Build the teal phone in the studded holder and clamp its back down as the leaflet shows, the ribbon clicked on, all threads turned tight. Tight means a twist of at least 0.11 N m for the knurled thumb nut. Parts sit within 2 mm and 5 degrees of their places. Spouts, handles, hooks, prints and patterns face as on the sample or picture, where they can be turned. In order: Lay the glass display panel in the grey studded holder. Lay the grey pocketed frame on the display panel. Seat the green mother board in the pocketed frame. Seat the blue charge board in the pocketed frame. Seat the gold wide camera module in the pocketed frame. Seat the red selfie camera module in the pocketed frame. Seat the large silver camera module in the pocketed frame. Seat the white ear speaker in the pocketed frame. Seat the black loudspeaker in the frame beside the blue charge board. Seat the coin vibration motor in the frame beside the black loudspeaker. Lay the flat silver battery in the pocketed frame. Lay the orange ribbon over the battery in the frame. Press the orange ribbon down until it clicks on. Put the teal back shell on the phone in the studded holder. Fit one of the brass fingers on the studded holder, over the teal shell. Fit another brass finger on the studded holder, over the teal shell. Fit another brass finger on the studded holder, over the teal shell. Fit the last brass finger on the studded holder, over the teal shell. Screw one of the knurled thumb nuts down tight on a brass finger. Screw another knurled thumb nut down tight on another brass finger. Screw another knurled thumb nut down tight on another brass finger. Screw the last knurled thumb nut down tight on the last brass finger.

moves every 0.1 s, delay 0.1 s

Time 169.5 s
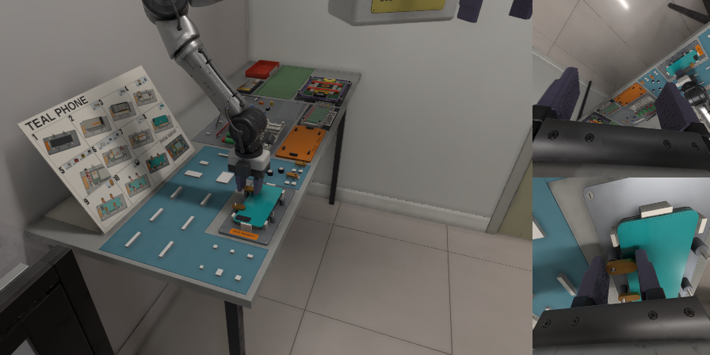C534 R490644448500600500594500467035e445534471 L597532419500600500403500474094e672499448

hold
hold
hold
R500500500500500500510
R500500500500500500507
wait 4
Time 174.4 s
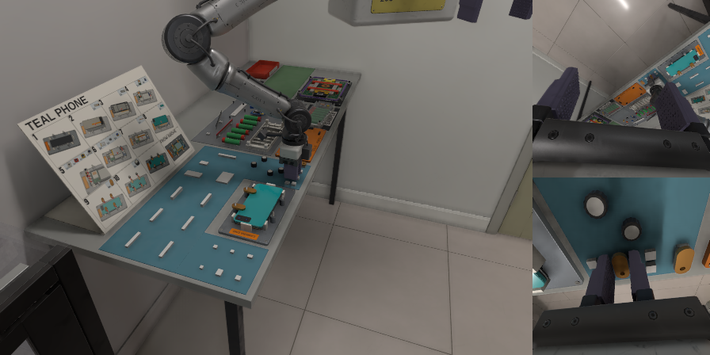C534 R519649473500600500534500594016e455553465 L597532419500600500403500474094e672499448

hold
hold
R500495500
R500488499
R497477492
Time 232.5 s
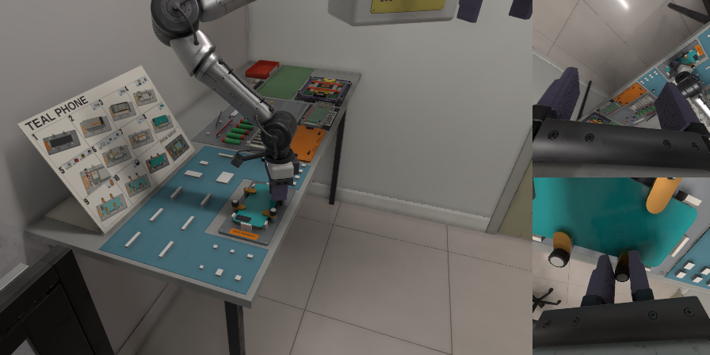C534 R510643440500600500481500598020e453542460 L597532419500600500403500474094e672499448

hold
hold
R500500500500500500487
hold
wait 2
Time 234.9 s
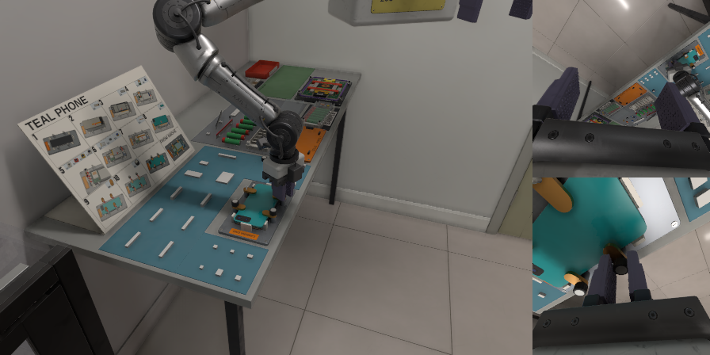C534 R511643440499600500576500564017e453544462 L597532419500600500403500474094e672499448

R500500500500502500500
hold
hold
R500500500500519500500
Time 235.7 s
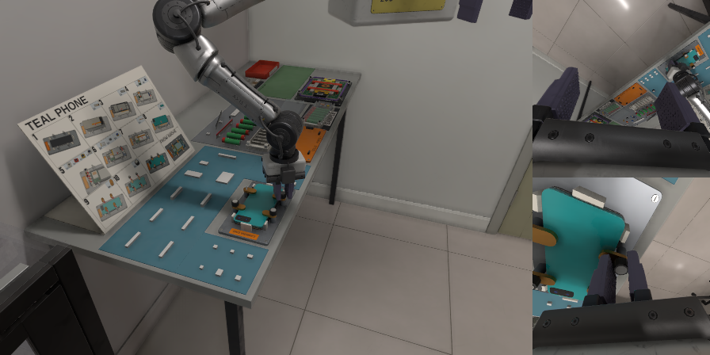C534 R511643440499600500600501508018e452545464 L597532419500600500403500474094e672500448

hold
R500500500500502500500
hold
hold
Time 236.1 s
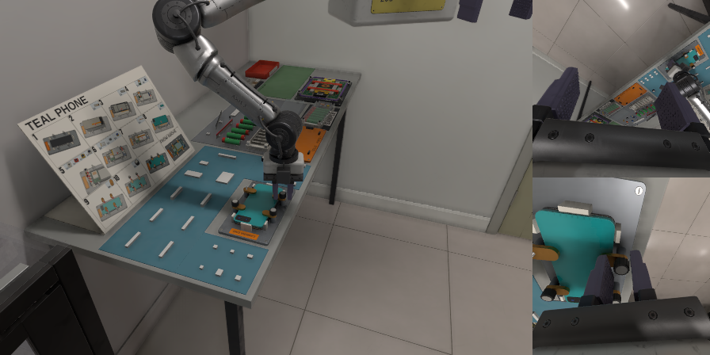C534 R511643440500600500600500498024e452545464 L597532419500600500403500474094e672500448

R500499500
R500494500
R500489502500498501500
R498489510500491501503
R496492522500483500500
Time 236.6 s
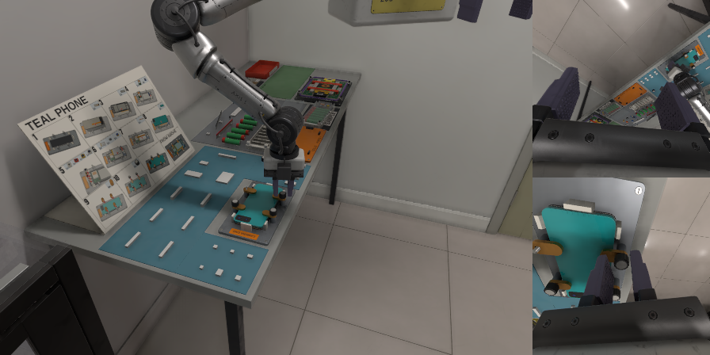C534 R511639442499600500600501504024e451543465 L597532419500600500403500474094e672500448

R492496537501473500500
R490499548501464500500
R490500553500460500500
R490500553500460499500
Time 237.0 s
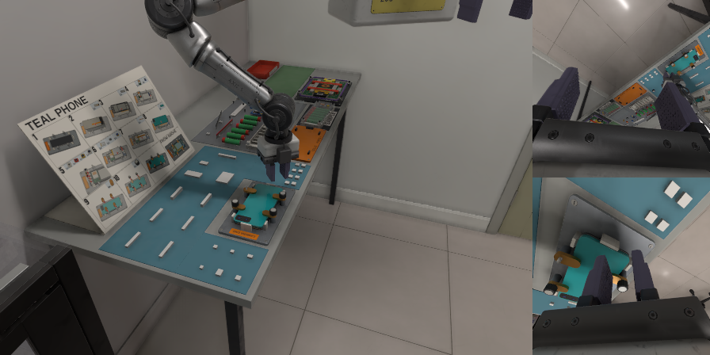C534 R506638461499600500586501551027e446538471 L597532419500600500403500474094e672500448

R490500553500460500500
R489501553500460500500
R490503553501460500500
R490505551501461500500
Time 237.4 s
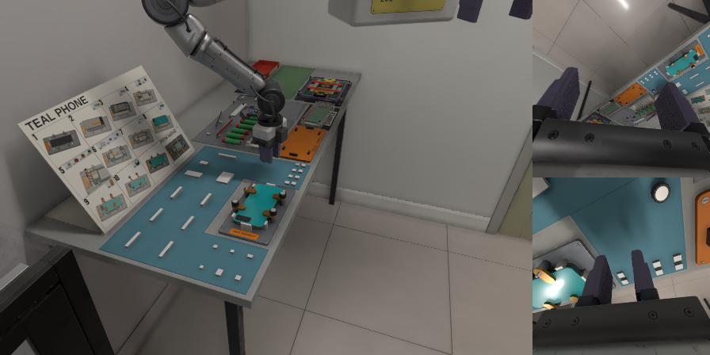C534 R501638484500600500541500591027e443535477 L597532419500600500403500474094e672500448

R492513540500469500500
R494521527500479500500
R498519514500489500500e506517497
R499512504
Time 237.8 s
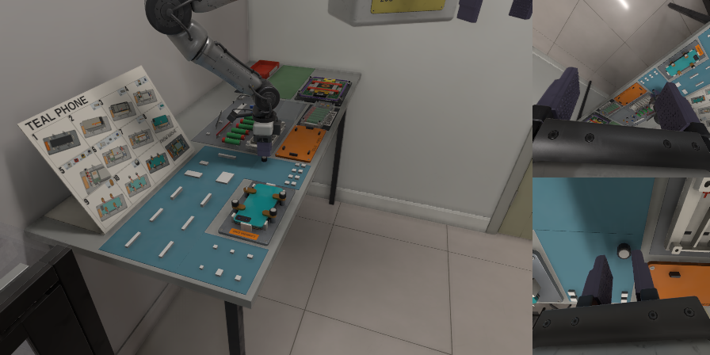C534 R498645497500600500507500600027e444540478 L597532419500600500403500474094e672500448

R499506499
hold
hold
hold
R501502499
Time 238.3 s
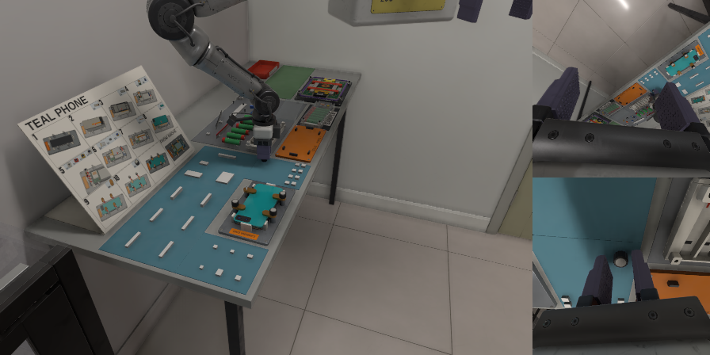C534 R498647497500600500507500600027e445541477 L597532419500600500403500474094e672500448

R501505500
R500507500
R500507500
R500506500
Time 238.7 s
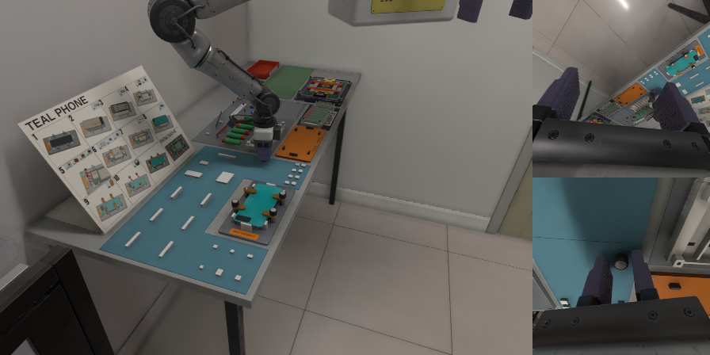C534 R498649497500600500507500600027e446544477 L597532419500600500403500474094e672500448

R500505500
R500504500
hold
hold
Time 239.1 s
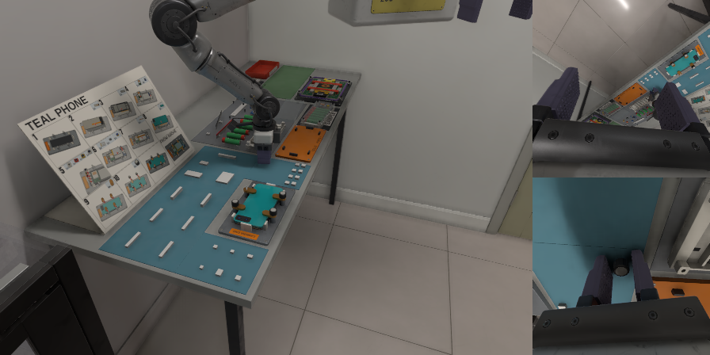C534 R498651496500600500507500600027e446545477 L597532419500600500403500474094e672500448

R500499500500500500484
hold
hold
hold
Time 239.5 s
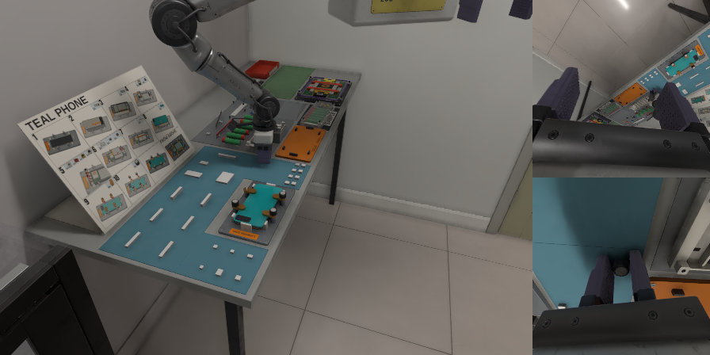C534 R498651496500600500507500600017e446545477 L597532419500600500403500474094e672500448

hold
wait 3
R500495500
R500489499500499500500
R498478493500496500500
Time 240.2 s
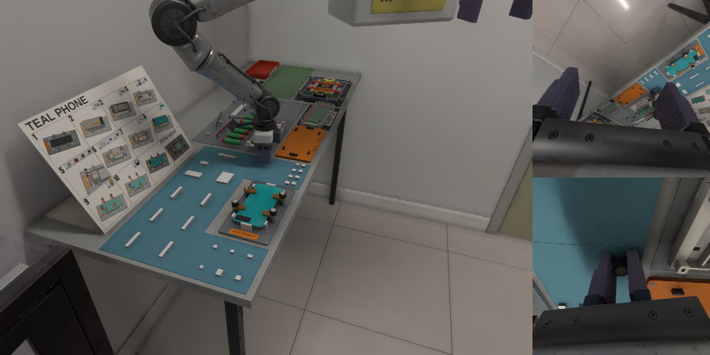C534 R498649496500600500507500600017e446543477 L597532419500600500403500474094e672500448

R496469484500492500500
R492473470500485500500
R489483459500478500500
R488492452500474500500
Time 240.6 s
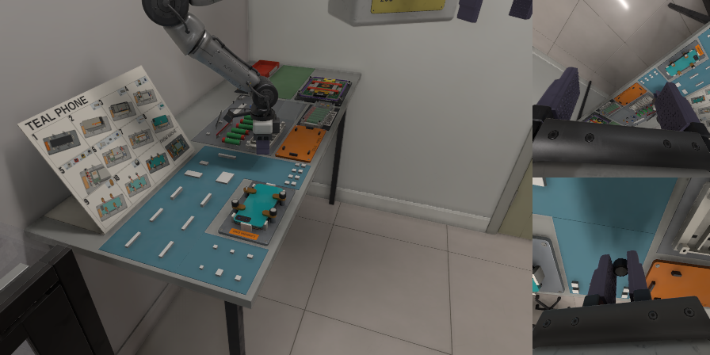C534 R496639487500600500490500599017e442530478 L597532419500600500403500474094e672500448

R488497450500473500500
R487500450500473500500
R487500451500473500500
R488500452499474500500
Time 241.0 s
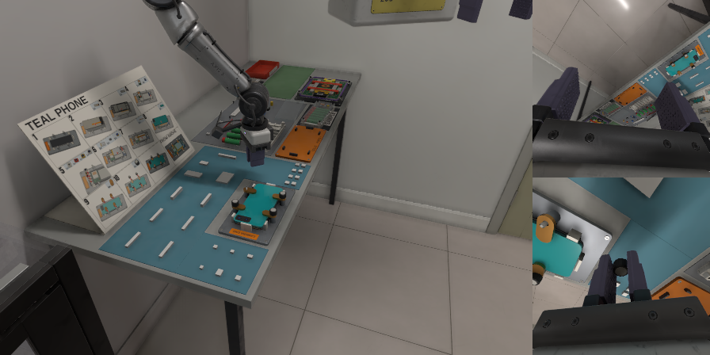C534 R491637465500600500452500588017e442527476 L597532419500600500403500474094e672500448

R489500456499476500500
R493502470500482500500
R496504484500490501500
R498507494500496501500
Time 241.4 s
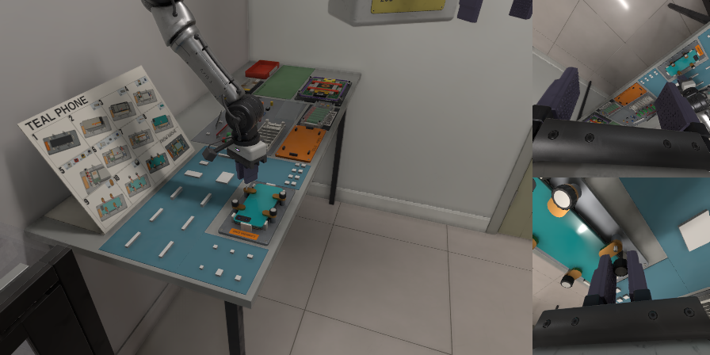C534 R488638449500600500428500569017e443528474 L597532419500600500403500474094e672500448

R499508499
hold
R500502501
hold
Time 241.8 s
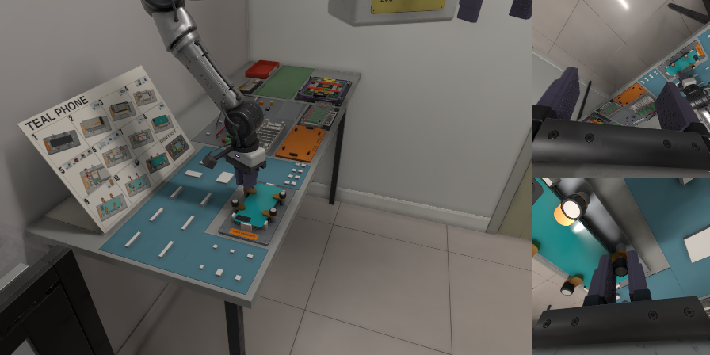C534 R488640448500600500427500568017e444529473 L597532419500600500403500474094e672500448

R500500500
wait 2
R500502500
R500505500499500499500
R501506500
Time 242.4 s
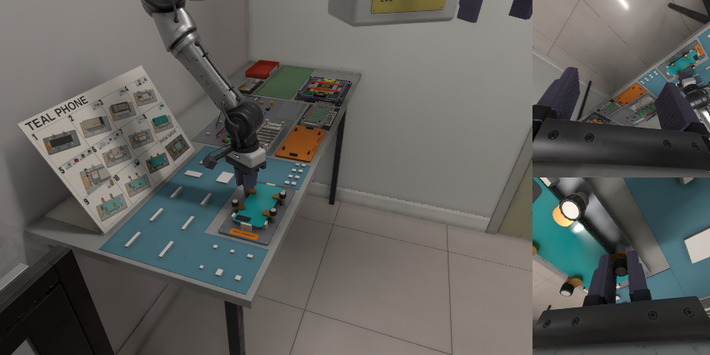C534 R488641448500600499427501568017e444530473 L597532419500600500403500474094e672500448

R500504500500500500500
R500502500
R500501500
hold
hold
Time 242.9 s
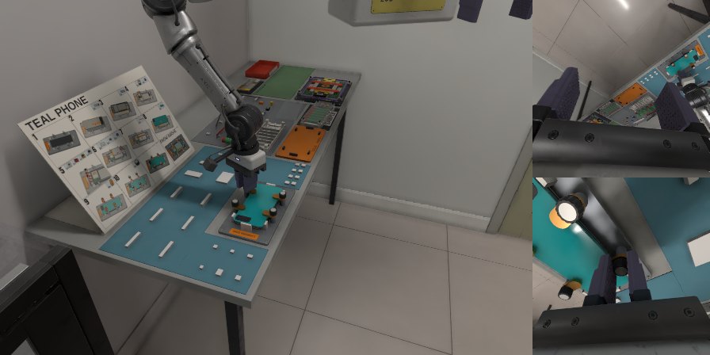C534 R488642448500600499427501568017e444531472 L597532419500600500403500474094e672500448

R500501500500521500500
R500501500500542500500
R500501500500550500500
R500501500500548499510
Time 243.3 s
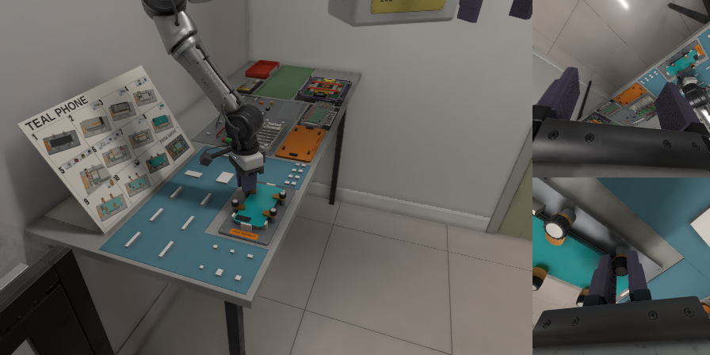C534 R488642448500600499467500595017e444531473 L597532419500600500403500474094e672500448

R500501500500531499503
R499501500
R494500500500502500500
R488500499
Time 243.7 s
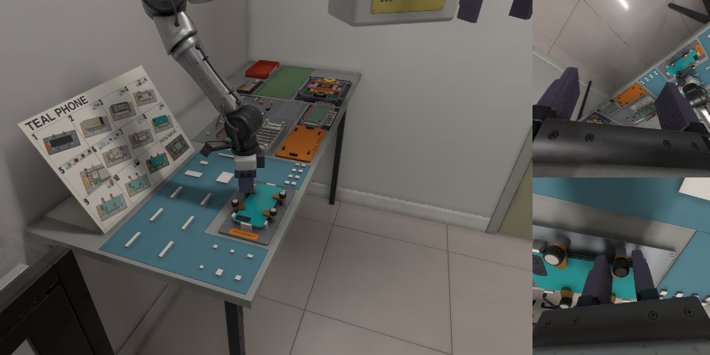C534 R487643448500600499495501600020e444531473 L597532419500600500403500474094e672500448

R488500497501500501500
R495500496
R514500497
R530500499e506511489
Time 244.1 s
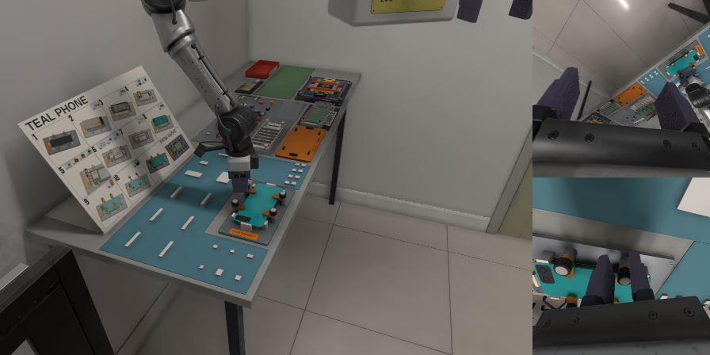C534 R485643448499600501495499600021e444531473 L597532419500600500403500474094e672500448

R527500502499500499500e505508491
R509499505
R483499505
R468500501
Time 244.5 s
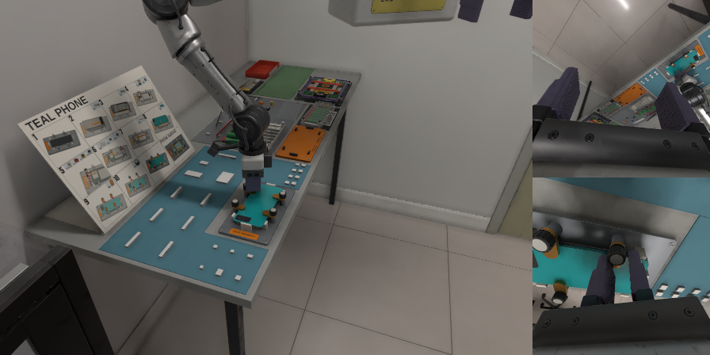C534 R490643449500600500494500600021e445532472 L597532419500600500403500474094e672499448

R474500498
R492500495
R517500494
R532500498
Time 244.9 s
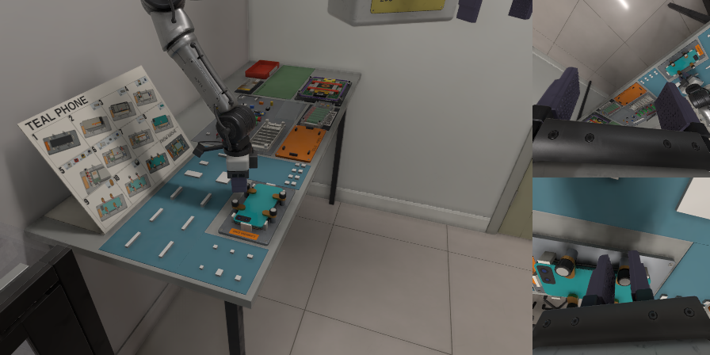C534 R485643448500600500495500600021e444530472 L597532419500600500403500474094e672500448

R527500502
R509500505
R483500505
R467500502
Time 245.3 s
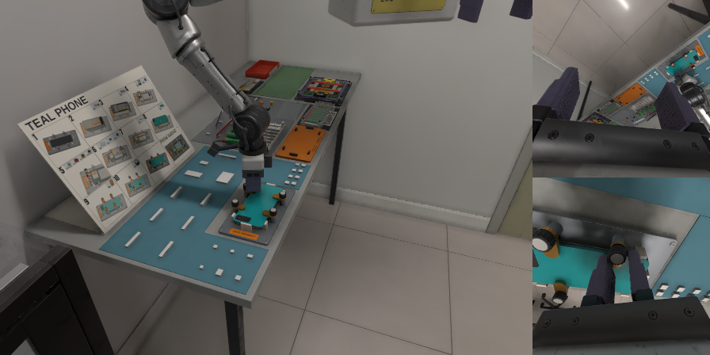C534 R490643449500600500494500600021e445532472 L597532419500600500403500474094e672499448

R473500498
R492500494
R517500494
R533500498
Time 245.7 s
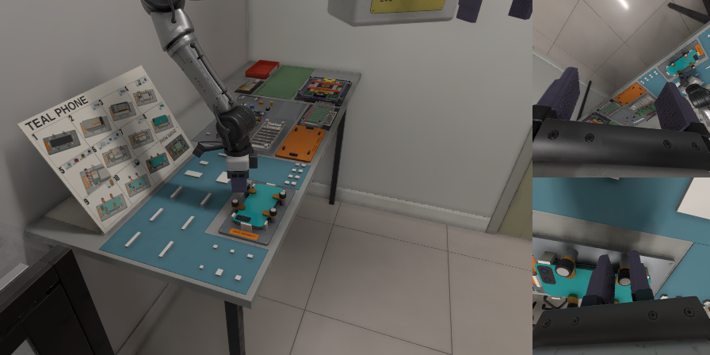C534 R485643448500600500495500600021e444531473 L597532419500600500403500474094e672500448

R527500502
R509500505
R483500505
R467500502
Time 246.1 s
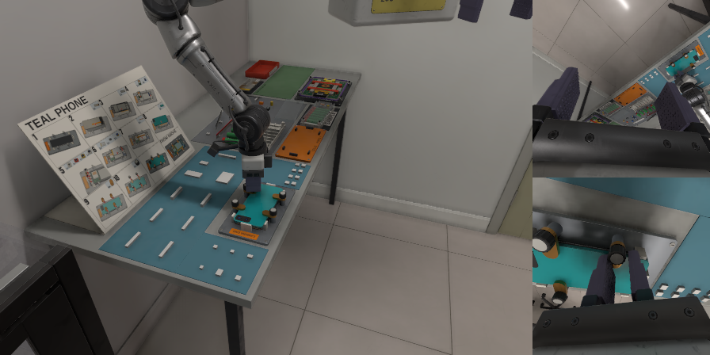C534 R490643449500600500494500600021e445532472 L597532419500600500403500474094e672499448

R473499498
R492500494
R517500495
R532500498
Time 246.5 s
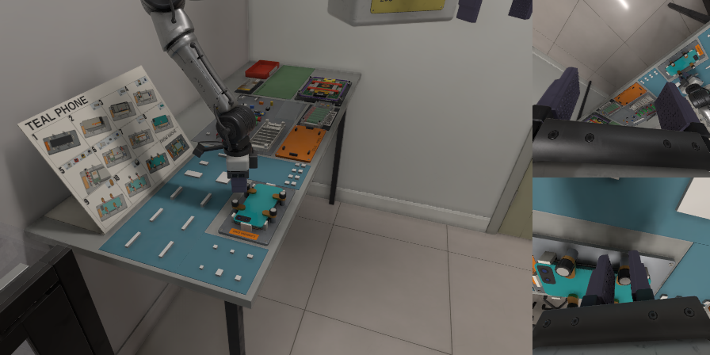C534 R485643448500600500495500600020e444531473 L597532419500600500403500474094e672500448

R527500502
R509500506
R483500505
R467500501
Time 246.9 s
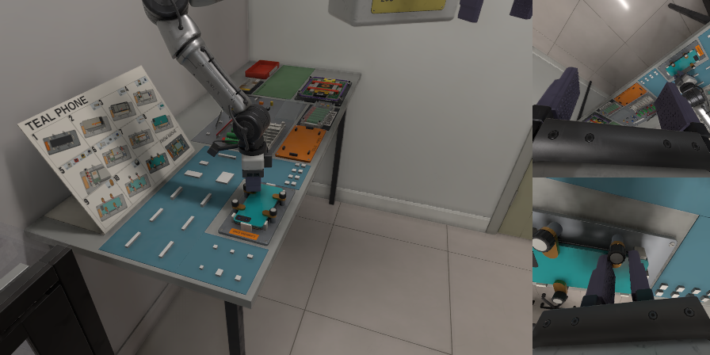C534 R490643449500600500494500600021e444532472 L597532419500600500403500474094e672499448

R473500498
R492500494
R517500495
R533500498
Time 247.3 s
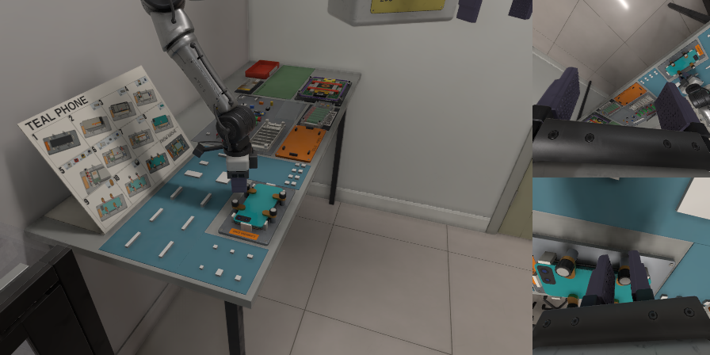C534 R485643448500600500495500600021e444531473 L597532419500600500403500474094e672500448

R527500502
R509500505
R483500505
R468500501
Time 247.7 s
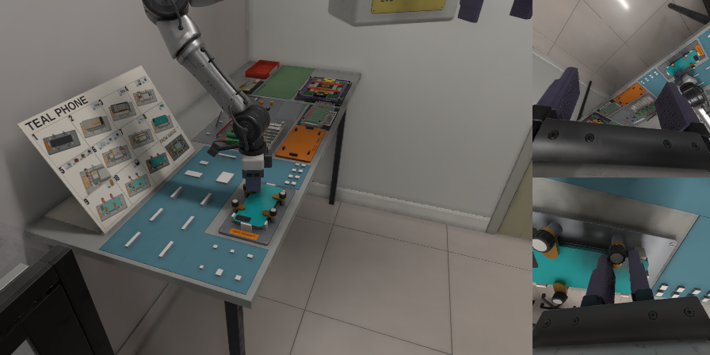C534 R490643449500600500494500600021e444532472 L597532419500600500403500474094e672500448

R473499498
R492500494
R517500495
R533500498e507513488
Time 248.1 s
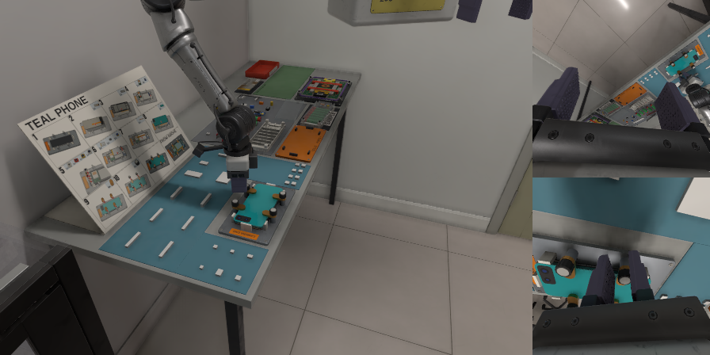C534 R485643448500600500495500600021e444531473 L597532419500600500403500474094e672500448

R527500502e505508490
R508500505
R483500505
R468500502
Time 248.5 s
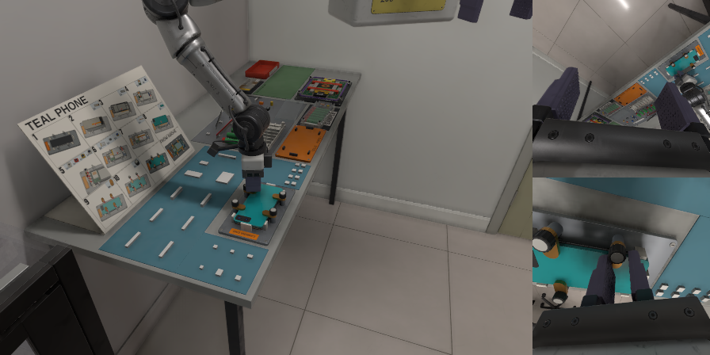C534 R490643449500600500494500600021e445532471 L597532419500600500403500474094e672500448

R476500500
R494500498
R508500499
R513500499
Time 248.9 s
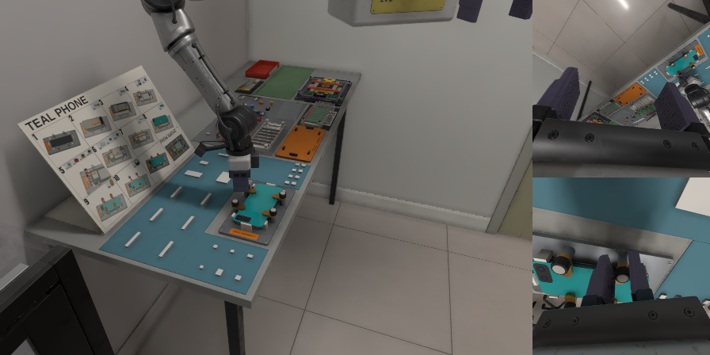C534 R485643448500600500495500600020e444530473 L597532419500600500403500474094e672500448

R508500500
hold
R500500500
R500500500500500500487
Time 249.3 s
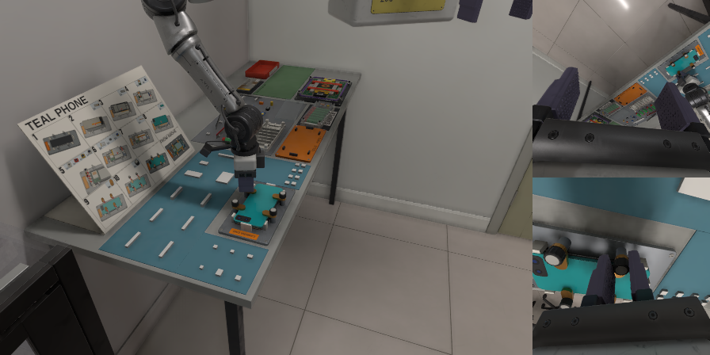C534 R488643448500600500495500600020e444531472 L597532419500600500403500474094e672500448

hold
hold
hold
hold
hold
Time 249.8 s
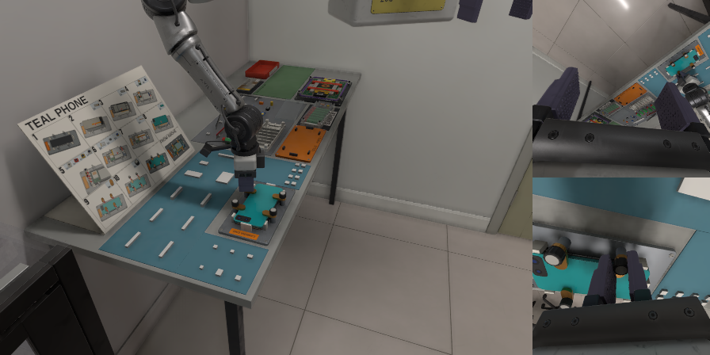C534 R488643448500600500495500600017e444531472 L597532419500600500403500474094e672500448

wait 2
R500500500500522500500
R500500500500541500500
R500500500500530500500
R500500500500511500500
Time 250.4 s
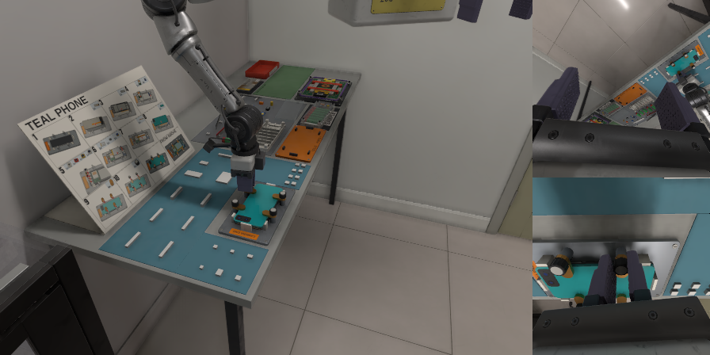C534 R488643448500600500530500595017e444531472 L597532419500600500403500474094e672500448

hold
hold
R500500500500520500500
R500500500500539500500
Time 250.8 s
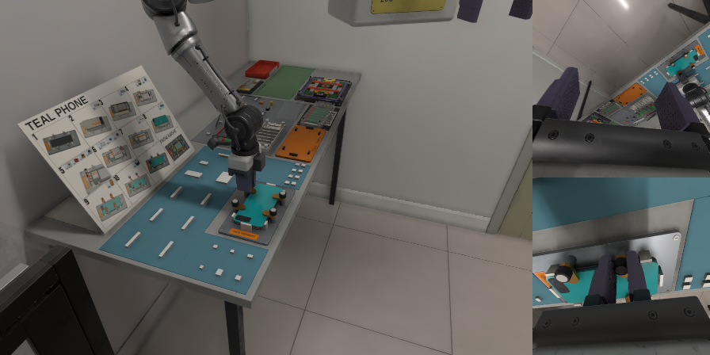C534 R488643448500600500537500593016e444531472 L597532419500600500403500474094e672500448

R500500500500546500500
R500500500500544500510
R500500500500528500506
R500500500500510500500
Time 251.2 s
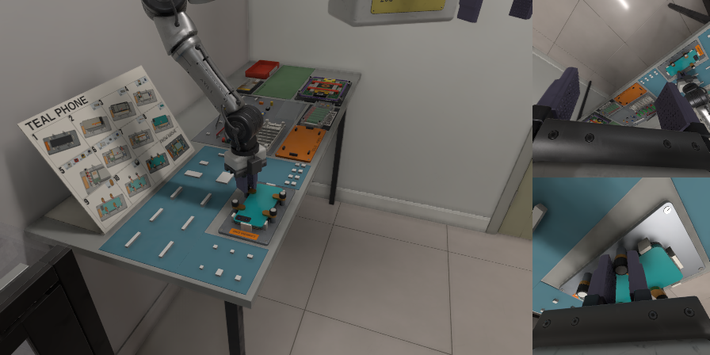C534 R488643448500600500585500553018e444532473 L597532419500600500403500474094e672500448

hold
R500499500
R500496500
R500491500500499500536
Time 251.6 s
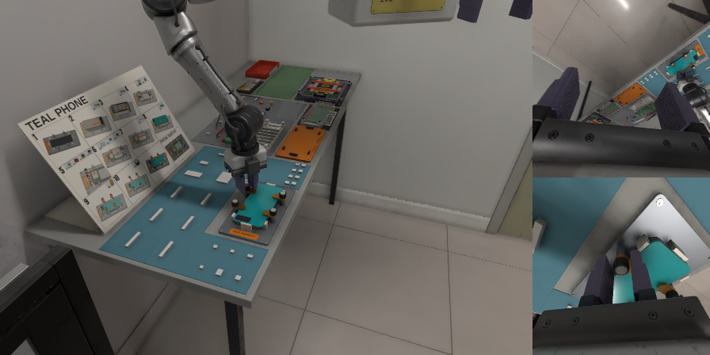C534 R488642448500600500586500550024e444531473 L597532419500600500403500474094e672500448

R499480500
R496469501
R485464506
R474465512
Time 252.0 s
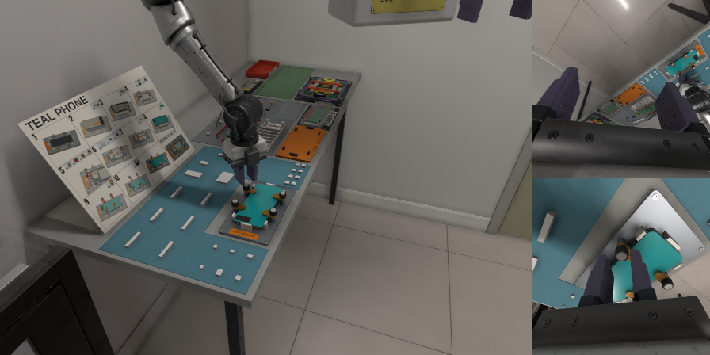C534 R486632449500600500586500551028e441521478 L597532419500600500403500474094e672500448

R466474516
R463484516
R472493512
R485498507
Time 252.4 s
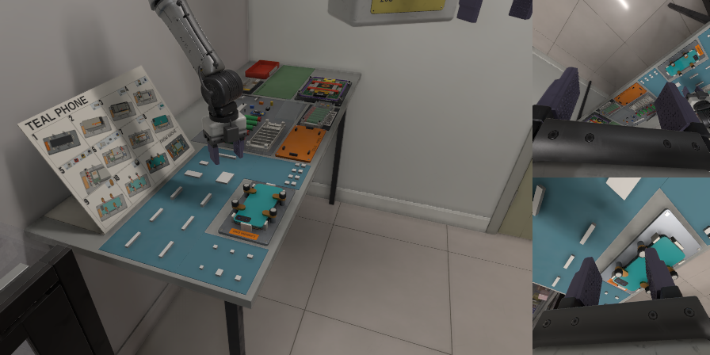C534 R471622455500600500586500551060e439507487 L597532419500600500403500474094e672500448

R494500503
hold
hold
hold
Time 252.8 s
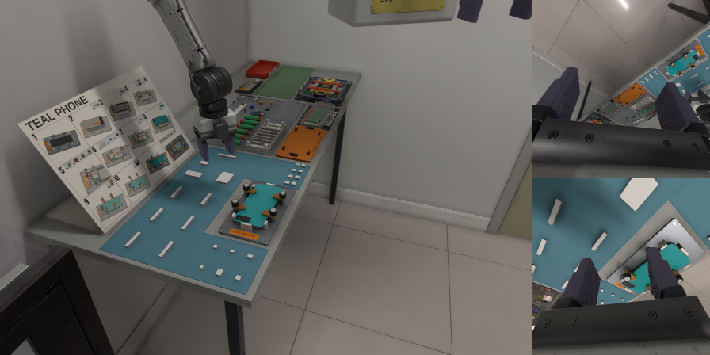C534 R469622456500600500586500551060e439506487 L597532419500600500403500474094e672500448

hold
hold
hold
hold
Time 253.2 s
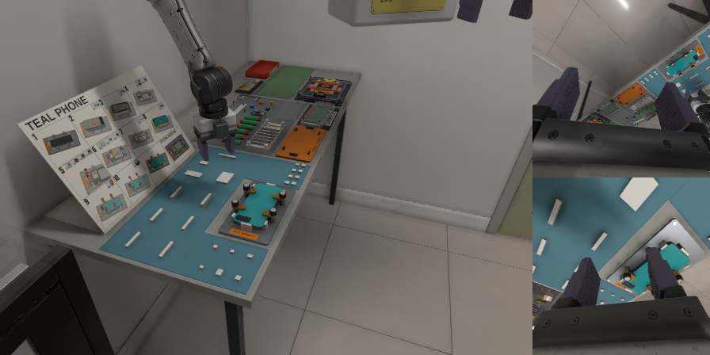C534 R469622456500600500586500551060e439506487 L597532419500600500403500474094e672500448

hold
hold
hold
hold
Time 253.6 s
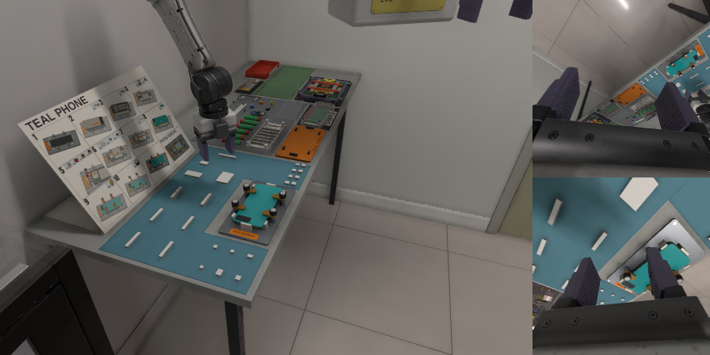C534 R469622456500600500586500551060e439506487 L597532419500600500403500474094e672500448

done
